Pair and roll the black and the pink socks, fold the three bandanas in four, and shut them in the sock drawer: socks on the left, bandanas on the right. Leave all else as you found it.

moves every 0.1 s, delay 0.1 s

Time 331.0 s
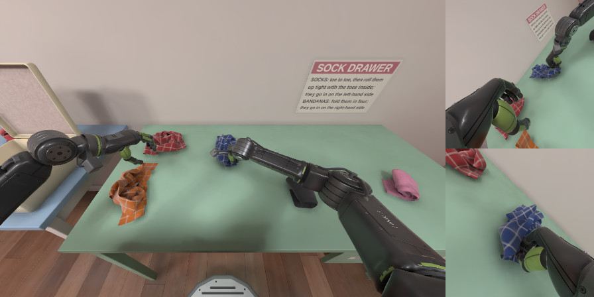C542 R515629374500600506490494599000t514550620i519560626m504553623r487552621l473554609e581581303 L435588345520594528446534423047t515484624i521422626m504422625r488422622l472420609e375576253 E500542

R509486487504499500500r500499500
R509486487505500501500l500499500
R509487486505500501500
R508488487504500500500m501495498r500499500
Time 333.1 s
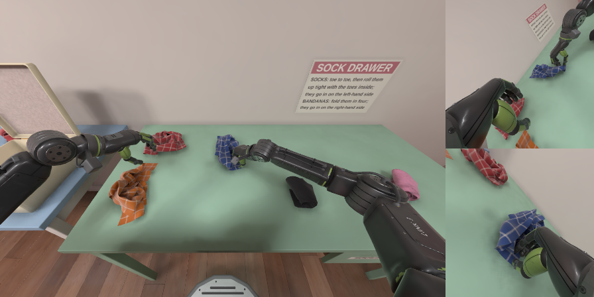C542 R522629371496599509458490590013t515533623i521561626m504560625r487560621l472562609e595579298 L435588344520594528446534423047t515484624i521422626m504422625r488422622l472420609e375576253 E500542

R500499501499500499500t500495501i500505500m500505501r500505500l500505500
R500499502t500497501i500503499m500503500
R499499502499500500500t500495500i500505499m500505499r500505500l500505500
R499499502l500504500
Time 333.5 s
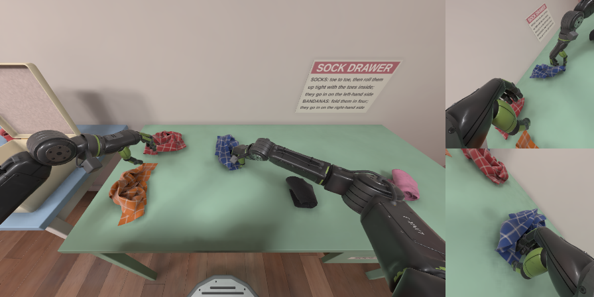C542 R521629372497600508458492590022t515528624i521565626m504565626r487565621l472567609e593579299 L435588344520594528446534423047t515484624i521422626m504422625r488422622l472420609e375576253 E500542

R500499502t501494500i500505500m500506500r500505500l500505500
R500499502499500500500t501494500r500504500l500504500
R499499502t501492500i500505500m500505500r500506500l500505500
R499499502t500493500r500504500
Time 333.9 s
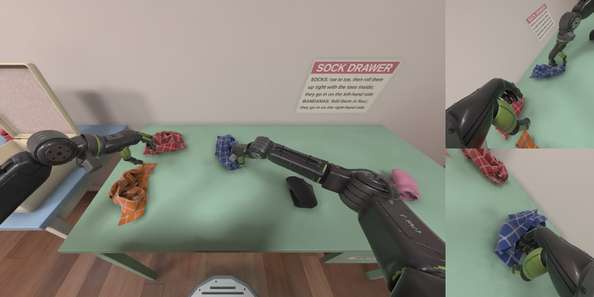C542 R521629373497600506458493590031t515524624i521570625m504570625r487570621l472572609e592578300 L435588344520594528446534423047t515484624i521422626m504422625r488422622l472420609e375576253 E500542

R500499502t500491500i500505500m500505500r500505500l500505500
R500499502500500499500
R499499502t500492500i500505500m500505500r500505500l500505500
R499499502t500496500m500504500l500504500
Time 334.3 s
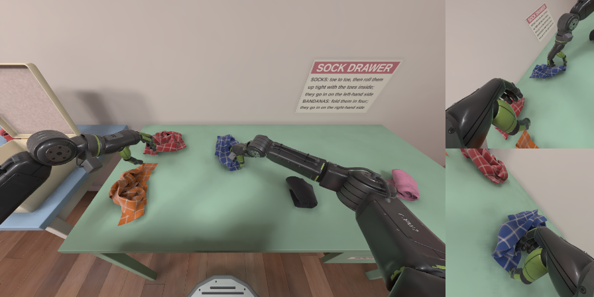C542 R520629375498600505458494591047t515514624i521575625m504576625r487576621l472578609e590578301 L435588344520594528446534423047t515484624i521422626m504422625r488422622l472420609e375576253 E500542

R500499502i500506500m500505500r500505500l500505500
R500499502499500500500l500504500
R500499501t500499500i500504500m500504500r500504500l500504500
R500499501m500502500
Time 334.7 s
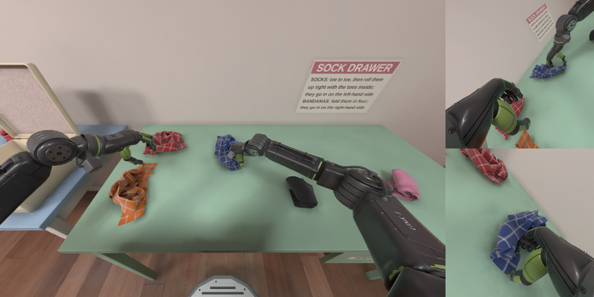C542 R520629376498600505458495591055t515510624i521580625m504580625r487581621l472583609e589578302 L435588344520594528446534423047t515484624i521422626m504422625r488422622l472420609e375576253 E500542

Rt500501500
Rt500501500
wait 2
Rt500501500i500499500m500499500r500499500l500498500
R501499498501501500500t500504500i500496500m500496500r500496500l500495500
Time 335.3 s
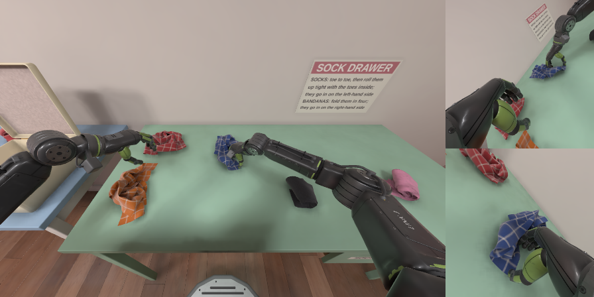C542 R519629377498600504458495591058t515510624i521583625m504583625r487584621l472586609e588578302 L435588344520594528446534423047t515484624i521422626m504422625r488422622l472420609e375576253 E500542

R502499497501502501500t501513499i499493500m500497500r500493500l500493500
R502499496501503501500t502526496i499487499m500494499
R503499496501503501500t503535491i499482497m500490498r500494500l500495500
R502499496501503501500t502529491i500483496m500489498r500494500l500494500
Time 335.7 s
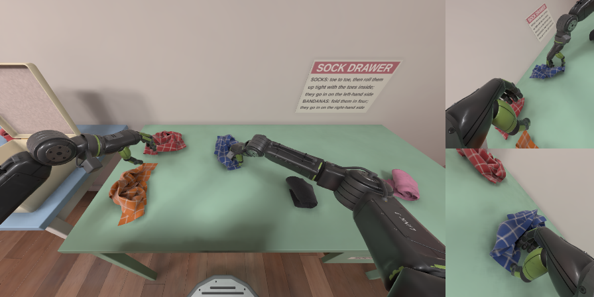C542 R520629376497600506461494592032t516528622i520573625m504578625r487577621l472579609e589578301 L435588344520594528446534423047t515484624i521422626m504422625r488422622l472420609e375576253 E500542

R503499496502503500500t501517494i500487497m500489498r500492500l500492500
R502499496501503500500t497476507i501509503m500501502r500498500l500499500e503498499
Rt497472509
hold
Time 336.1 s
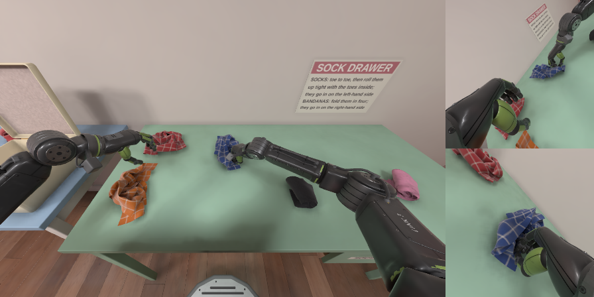C542 R520629374497600507465492593014t516538621i521565624m504569624r487571622l472573609e591579300 L435588344520594528446534423047t515484624i521422626m504422625r488422622l472420609e375576253 E500542

hold
hold
Rt500502500i500496500m500496500r500496500l500496500
R501500499t501507499i500496499m500498499r500493500l500493500
R501501499t500503500i500497500m500496500r500497500l500497500
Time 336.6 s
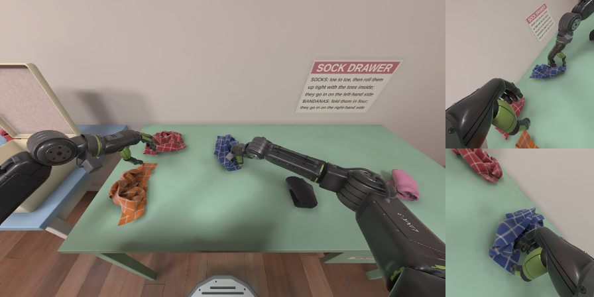C542 R520629374497600507465492593034t515523624i521571626m504572625r487572622l472575609e591578300 L435588344520594528446534423047t515484624i521422626m504422625r488422622l472420609e375576253 E500542

R501502499t501507498i500496499m500498499r500495500l501494500
Rt501511498i500494499m500497500
Rr500496500
Rt500506499m500498500l500498500
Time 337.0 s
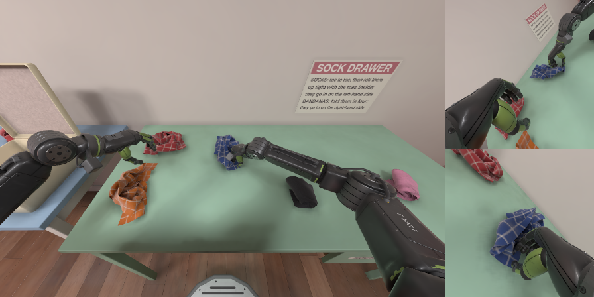C542 R520630374497600507465492593021t516530623i521565625m504568625r487565622l473567609e591578301 L435588345520594528446534423047t515484624i521422626m504422625r488422622l472420609e375576253 E500542

R501500499t500501500m500498500r500497500l500497500
R501501499t499498501
Rt499496501i500500501
Ri500501501r500498500l500498500
R501502499t499495501
hold
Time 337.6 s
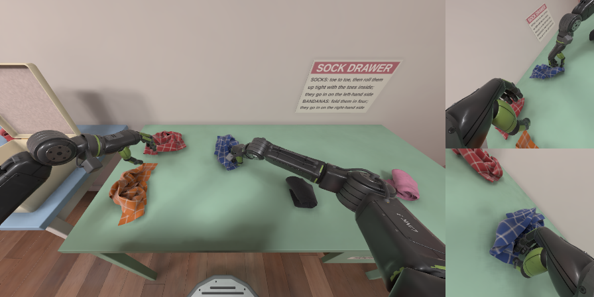C542 R520630375497600507465492593014t515535622i521563625m504565625r487561622l473562609e591579300 L435588345520594528446534423047t515484624i521422626m504422625r488422622l472420609e375576253 E500542

Rt500495502
hold
hold
Rr500499500
Rl500499500
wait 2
Rl500501500
R502503499501500500500t500494501i500501500r500503500l500503500
Rt500497501i500499500r500501500l500501500
R502503498501500500500t500502500i500497500m500499500
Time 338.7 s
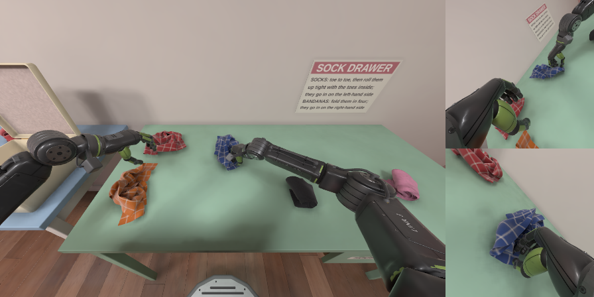C542 R520630375497600508465491593015t515534623i521564625m504565625r487560622l473562609e591579300 L435588345520594528446534423047t515484624i521422626m504422625r488422622l472420609e375576253 E500542

Rt501510497i499493498m500497499
R502503498501500501500t502519493i499488496m500494498r500499500l500499500
Rt503526488i499485494m501492497r500498500l500499500
R501501499501500500500t502520491l500498500
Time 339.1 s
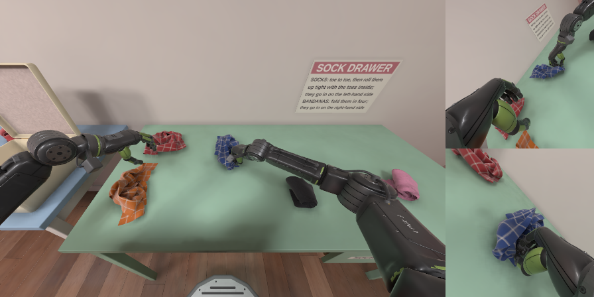C542 R520630375496599510465490593000t517546619i520556623m504561623r487560622l472562609e591579300 L435588345520594528446534423047t515484624i521422626m504422625r488422622l472420609e375576253 E500542

R501501499501500500500i500489496m500496499r500498500
R501501498501500500500m500497500r500498500l500498500
R501501499501500501500t500487506i500503502m499502503r500496500l500496500
R500501499501500501500t500489507i500501502m500500503r500495500l500495500
